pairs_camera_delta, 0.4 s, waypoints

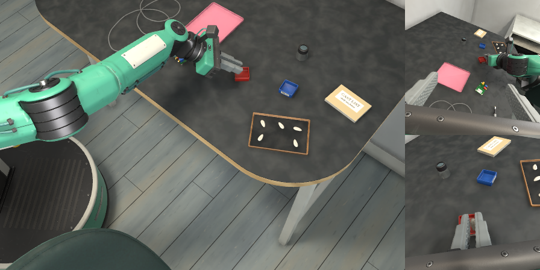R 94 -185 1124, 84 26 48, 2 86 -50, 9. L -188 -508 1052, 80 57 20, -42 76 -49, 110. Camera 930, -4 -51 -86

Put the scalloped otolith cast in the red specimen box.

R: position x=-6 y=-9 z=+13 rotation rx=-0.4 ry=-0.1 rz=+1.1 grip=-1 | L: position x=+0 y=+0 z=+0 rotation rx=+0.0 ry=+0.1 rz=+0.0
